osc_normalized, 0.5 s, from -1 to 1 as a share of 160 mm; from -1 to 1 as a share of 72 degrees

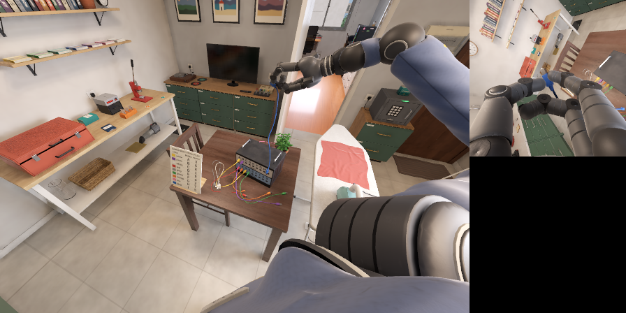R 615 -565 1488, 81 36 -46, -19 -58 -79, 0, tips 0 -15 167, 15 9 175, -15 -25 119. Base. Camera 120 -56 1736, 61 -39 -69, -54 -84 -1

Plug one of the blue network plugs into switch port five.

[-0.004, -0.001, 0.002, 0.000, 0.000, 0.000, 1.00, 0.000, 0.000, 0.000, 0.000, 0.000, 0.000, 0.000, 0.000, 0.000, -0.499, -0.412, -0.001]
